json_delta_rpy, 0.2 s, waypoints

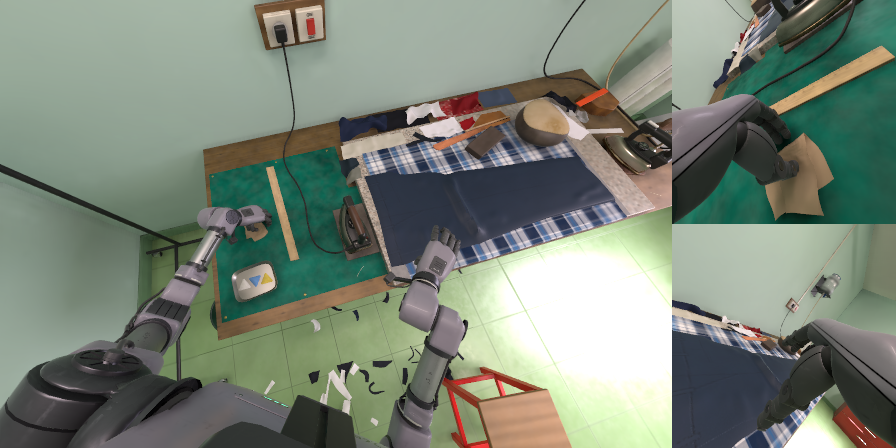R 466 -183 245, 53 -12 -84, 81 -22 55, 96, tips 15 -12 123, 26 105 124, 5 106 125, -16 106 122, -40 102 103. L 426 413 15, 0 3 -100, -79 61 1, 34, tips 15 -22 124, 23 -71 125, 5 -71 125, -13 -71 121, -33 -72 109. Base. Camera 213 18 883, 34 11 -93, 32 -95 0

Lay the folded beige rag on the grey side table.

{"right": {"position": {"x": -0.1, "y": -0.1, "z": 0.0}}, "left": {"position": {"x": -1.1, "y": 0.2, "z": -2.0}, "grip": 0.34, "thumb": {"thumb_x": 0.1, "thumb_y": -1.5, "thumb_z": 0.5}, "index": {"index_x": 0.0, "index_y": 0.1, "index_z": 0.3}, "middle": {"middle_x": 0.0, "middle_y": 2.0, "middle_z": 0.0}, "ring": {"ring_x": -0.4, "ring_y": 0.7, "ring_z": 0.7}, "little": {"little_x": 0.6, "little_y": 2.0, "little_z": 0.0}}, "base": {"forward": 0.0, "left": -0.1, "turn_left": 0.0}}
